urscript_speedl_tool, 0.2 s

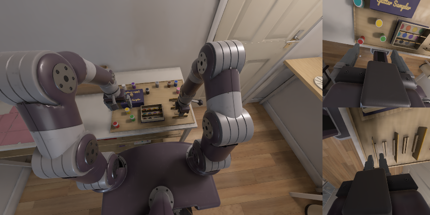R 124 667 362, -2 100 1, -12 -1 99, 19. L -224 562 343, 0 100 0, 99 0 13, 94. Base. Camera 746, 0 86 52, 100 0 0

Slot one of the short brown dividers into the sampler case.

speedl(in_tool([-0.010, -0.006, 0.052, 0.00, 0.00, 0.00]), a=5) # right
rq_move(203) # right
speedl(in_tool([0.000, 0.000, 0.000, 0.00, 0.00, 0.00]), a=5) # left
rq_move(0) # left
set_base([0.000, 0.000, 0.00])
